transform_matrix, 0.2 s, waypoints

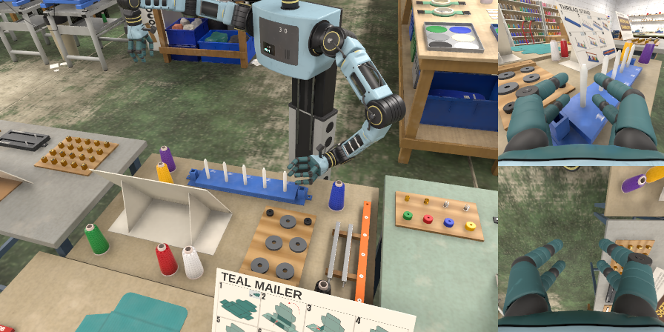R 435 -480 410, 0 0 -100, 86 51 0, 49, tips 19 -33 131, 19 33 131, -19 33 131, -19 -33 131. L 297 249 95, 95 -32 -7, -32 -95 0, 35, tips 19 26 131, 19 -26 131, -19 -25 131, -19 26 131. Base. Camera 1046 900 968, -49 -59 -64, -73 68 -7
right matrix: -0.511 0.860 0.001 0.435 0.860 0.511 0.000 -0.480 -0.001 0.001 -1.000 0.410; gripper: 0.049; thumb: 0.019 -0.033 0.131; index: 0.019 0.033 0.131; middle: -0.019 0.033 0.131; ring: -0.019 -0.033 0.131
left matrix: 0.062 -0.317 0.946 0.297 -0.025 -0.948 -0.316 0.249 0.998 -0.004 -0.067 0.095; gripper: 0.035; thumb: 0.019 0.026 0.131; index: 0.019 -0.026 0.131; middle: -0.019 -0.025 0.131; ring: -0.019 0.026 0.131
base: 0.000 0.000 0.000

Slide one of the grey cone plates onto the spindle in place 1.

right matrix: -0.516 0.856 -0.004 0.435 0.856 0.516 0.001 -0.480 0.003 -0.003 -1.000 0.410
left matrix: 0.205 -0.375 0.904 0.289 -0.090 -0.927 -0.364 0.270 0.975 -0.006 -0.224 0.100; gripper: 0.060; thumb: 0.019 0.038 0.131; index: 0.019 -0.037 0.131; middle: -0.019 -0.037 0.131; ring: -0.019 0.037 0.131
base: -0.001 0.000 0.000
